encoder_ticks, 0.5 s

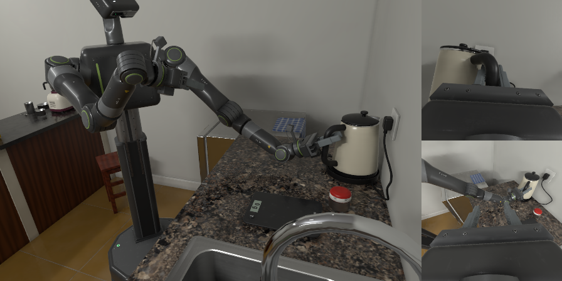R joints 71 -8 64 76 -101 123, 560 160 389, -32 85 -41, 92 39 10, 55. L joints 37 32 27 -134 -51 -17, 703 621 173, 70 52 49, 59 -81 1, 23. Torso joints 817. Camera 1371 -111 580, -85 33 -40, 39 92 -6
2861,1957,2771,2908,898,3453,55,2469,2409,2352,518,1470,1857,23,817

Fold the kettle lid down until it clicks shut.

2860,1957,2775,2909,897,3455,55,2467,2409,2347,508,1462,1855,0,817
